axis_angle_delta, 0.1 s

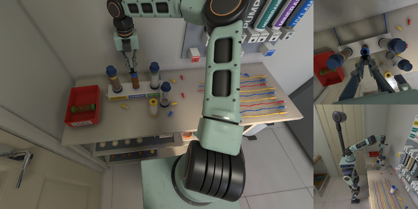R 561 178 227, 0 0 -100, 0 -100 0, 14. Base. Head -8 57. Camera -9 126 741, 54 -7 -84, -13 -99 0

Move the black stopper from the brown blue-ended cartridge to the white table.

position: -3.9 0.0 -1.8; rotation: 0.73 0.65 0.21 0.1; gripper: 0.0
base: 0.0 0.0 0.0
